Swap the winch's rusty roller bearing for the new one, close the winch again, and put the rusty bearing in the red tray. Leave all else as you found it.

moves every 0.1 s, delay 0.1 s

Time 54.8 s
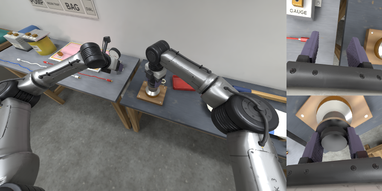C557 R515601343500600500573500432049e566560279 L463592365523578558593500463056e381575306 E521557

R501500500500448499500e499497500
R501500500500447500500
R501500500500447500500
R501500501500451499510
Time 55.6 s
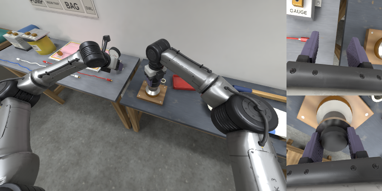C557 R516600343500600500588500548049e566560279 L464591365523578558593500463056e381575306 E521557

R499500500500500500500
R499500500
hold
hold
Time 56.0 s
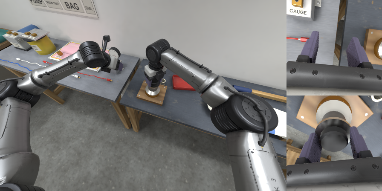C557 R516600343500600500588500548057e566560279 L464591365523578558593500463056e381575306 E521557

hold
R500500500500522500500
R500500500500544500500
R500500500500552500500
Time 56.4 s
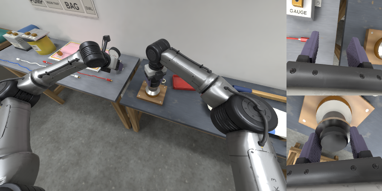C557 R516600343500600500596500528057e566560279 L464591365523578558593500463056e381575306 E521557

R500500500500552500500e500496500
R500500500500552500500
R500500500500553499500
R500500500500553500500
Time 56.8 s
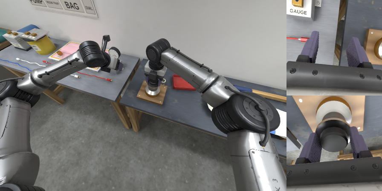C557 R516600343500600500592500461057e566559279 L463590365523578558593500463056e381575306 E521557

R499500500500553500500
R500500500500553500500e500497500
R500500500500552500500
R500500500500552500500
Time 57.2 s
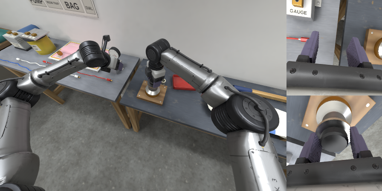C557 R516600343500600500528500404057e566559279 L464590365523578558593500463056e381575306 E521557

R500500500500553500500
R500500500500553500500e500497500
R500500500500552500500
R500499500500552500500
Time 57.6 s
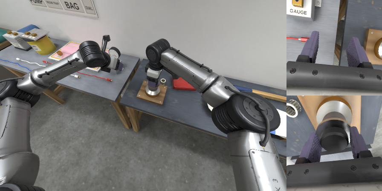C557 R516600343500600500452500412057e566559279 L464590365523578558593500463056e381575306 E521557

R500500500500553500500
R500500500500553500500
R500500500500553500500e500499500
R500500500500552500500
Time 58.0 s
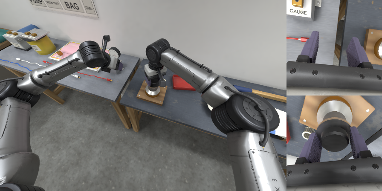C557 R516600343500600500404500472057e566559279 L464590365523578558593500463056e381575306 E521557

R500500500500552500500e501497499
R500501500500553500500
R500500500500553500500
R500500500500553500500e499497500
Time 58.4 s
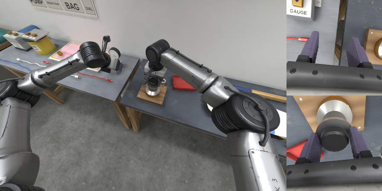C557 R516601343500600500408500539057e566559279 L464591365523578558593500463056e381575306 E521557

R500499500500549500500
R500499500500530500500
R500500500500511500500
hold
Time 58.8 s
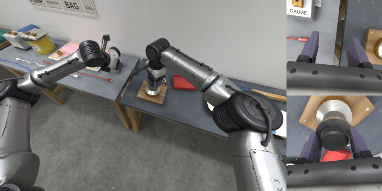C557 R516600343500600500452500587057e566557279 L464590365523578558593500463056e381574306 E521557

R500500500500500500460
R500500500500500500460
R500500500500500500460
hold
R500500500500499500460
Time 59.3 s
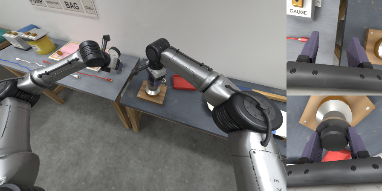C557 R516600343501600500452500588050e566558279 L464590365523578558593500463056e381574306 E521557

R500500500500499500490
R500500500500496500490
R500500500500479500490
R500500500500459501500
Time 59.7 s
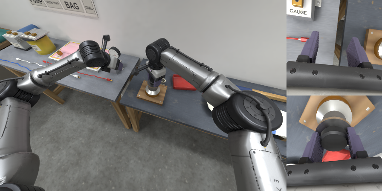C557 R516600343501600500451500587049e566558279 L464590365523578558593500463056e381574306 E521557

R500500499500450501500
R500500499500448500500e501498500
R500499499500448500500
R500499499500448500500
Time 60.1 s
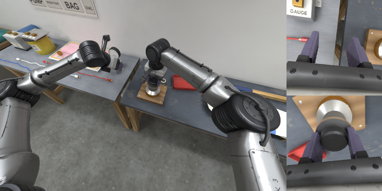C557 R516600343500600500407500536049e566559279 L464590365523578558593500463056e381575306 E521557

R500499499499448500500
R501499499499448500500e501499499
R501499499500448500500
R501499499500448500500
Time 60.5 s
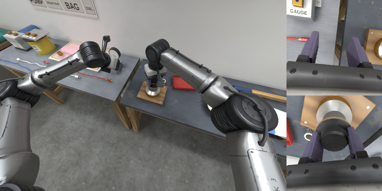C557 R516601343500600500408500461049e566559279 L464591365523578558593500463056e381575306 E521557

R501499499499448500500
R501499499499448500500e499497500
R501499499500448500500
R502499500499448500500
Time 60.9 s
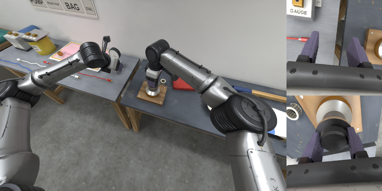C557 R515600343500600500462500408049e566559279 L463591365523578558593500463056e381575306 E521557

R502499500499448500500
R502498500500448500500
R502498500500448500500e501498500
R502498500499448500500
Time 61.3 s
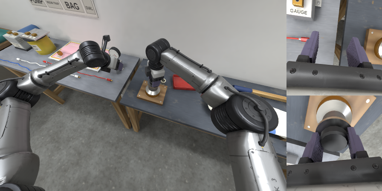C557 R515600343500600500529500404049e566560279 L463590365523578558593500463056e381575306 E521557

R502498500500448500500
R501498501500448500500e499498500
R501498501500448499500
R501498501500448500500
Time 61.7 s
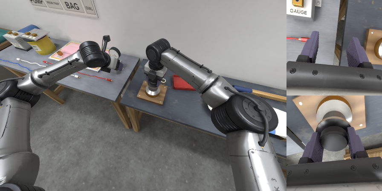C557 R516600343500600500592500460049e566559279 L463590365523578558593500463056e381575306 E521557

R501499501500448500500
R501500500500451500500e502498499
R500499501501470500500
R500499501500489500500
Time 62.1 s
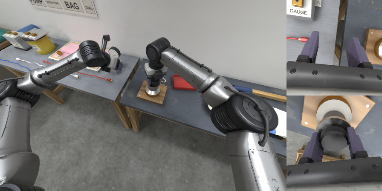C557 R516599343500600500594500534049e566559279 L464590365523578558593500463056e381575306 E521557

hold
hold
R500496500
R502490498
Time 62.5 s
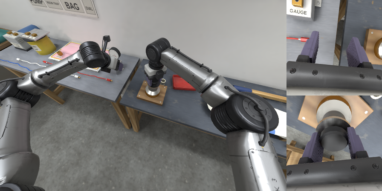C557 R516599343500600500590500543049e566559279 L464591365523578558593500463056e381575306 E521557

R511485492500502500500
R523484484500504500500
R535491475500508500500
R542500469500511500500
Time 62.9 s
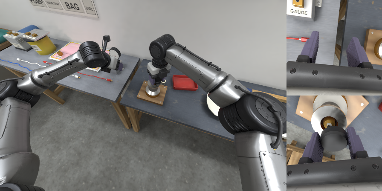C557 R519595341500600500591500542049e573557277 L463591365523578558593500463056e381575306 E521557

R544508467499512500500e552503476
R543513468499513500500
R542517469499513500500
R541520470499513500500
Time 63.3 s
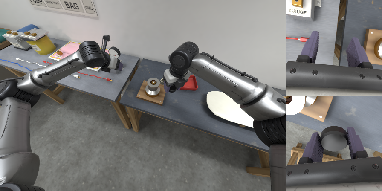C557 R539595326501600500597499524049e594558267 L464590365523578558593500463056e381574306 E521557

R540525471499513500500
R537529472500513500500
R533535475500512500500
R528539478499511500500e525517472
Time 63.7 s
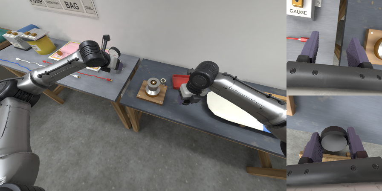C557 R555606314500600500600500505049e611564254 L464590365523578558593499463056e381574306 E521557

R520541485499509500500e516517480
R511537492500505500500e508518488
R504528497e502513496
R501516500500500500517e500507499
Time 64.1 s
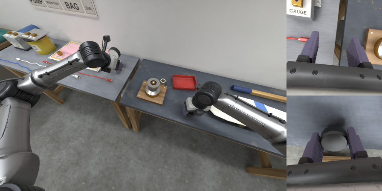C557 R564621307500600499600500493049e618573246 L464591365523578558593499463056e381575306 E521557

R500507500
R500502500
hold
hold
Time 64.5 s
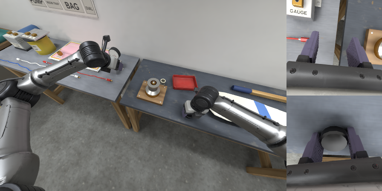C557 R565628307500600500600500492049e618575245 L464591365523578558593500463056e381575306 E521557

hold
hold
hold
hold
